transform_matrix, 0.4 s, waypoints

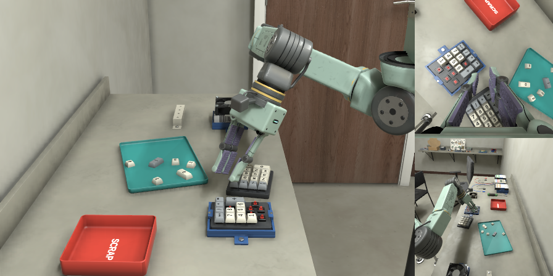R 578 239 78, 39 27 -88, 81 -55 19, 22. Base. Camera 467 1071 498, 17 -91 -39, -98 -18 -1
matrix: 0.430 0.813 0.393 0.578 0.790 -0.550 0.273 0.239 0.438 0.193 -0.878 0.078; gripper: 0.022
base: 0.000 0.000 0.000

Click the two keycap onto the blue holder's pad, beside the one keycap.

matrix: -0.171 0.880 0.443 0.616 0.973 0.080 0.216 0.188 0.154 0.468 -0.870 0.079
